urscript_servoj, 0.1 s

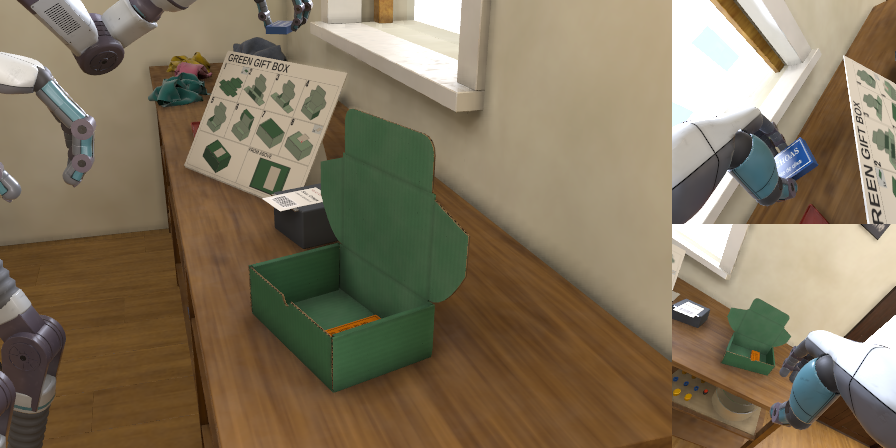R joints -2 46 37 135 68 -73 -5, 479 -428 300, 22 8 -97, 91 34 24, 48, tips 22 24 153, 29 92 155, 5 92 154. L joints 12 51 41 115 56 -93 -12, 501 655 330, 1 16 -99, -100 7 0, 46, tips 21 -25 153, 30 -91 154, 5 -91 154. Torso joints 514. Base. Camera 895 -1093 535, -14 91 -38, 99 15 -1
servoj([-0.0403, 0.7950, 0.6522, 2.3621, 1.1887, -1.2821, -0.0839]) # right
rq_move(152) # right
set_thumb([0.022, 0.024, 0.153]) # right
set_index([0.029, 0.092, 0.155]) # right
set_middle([0.005, 0.092, 0.154]) # right
servoj([0.2051, 0.8860, 0.7160, 2.0136, 0.9817, -1.6200, -0.2014]) # left
rq_move(157) # left
set_thumb([0.021, -0.025, 0.153]) # left
set_index([0.030, -0.091, 0.154]) # left
set_middle([0.005, -0.091, 0.154]) # left
set_torso([0.514])
set_base([0.000, 0.000, 0.0000])

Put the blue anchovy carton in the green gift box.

servoj([-0.0402, 0.7940, 0.6534, 2.3620, 1.1904, -1.2813, -0.0850]) # right
set_thumb([0.021, 0.024, 0.153]) # right
set_index([0.030, 0.092, 0.155]) # right
servoj([0.2579, 0.9120, 0.6177, 2.0601, 1.0270, -1.6205, -0.1658]) # left
rq_move(188) # left
set_thumb([0.023, -0.054, 0.146]) # left
set_index([0.030, -0.071, 0.149]) # left
set_middle([0.006, -0.081, 0.151]) # left
